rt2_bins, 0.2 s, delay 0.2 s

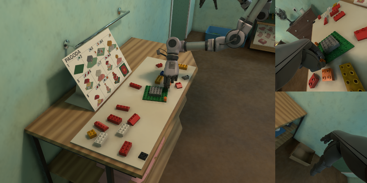R 401 -303 992, 1 -10 -100, 100 1 1, 96, tips 15 -12 123, 26 105 124, 5 106 125, -16 106 122, -40 102 103. L 426 531 798, 0 1 -100, 25 -97 -1, 7, tips 15 -36 124, 21 -58 125, 5 -58 125, -12 -43 56, -28 -40 51. Base. Camera 98 1632 1583, 34 -73 -59, -91 -42 0

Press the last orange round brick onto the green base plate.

0 128 128 128 128 128 128 0 128 128 128 128 128 128 128 128 128 128 128 128 128 128 128 127 128 127 126 127 128 255 128 128 128 128 128 128 128 128 128 128 128 128 128 128 128 128 128 128
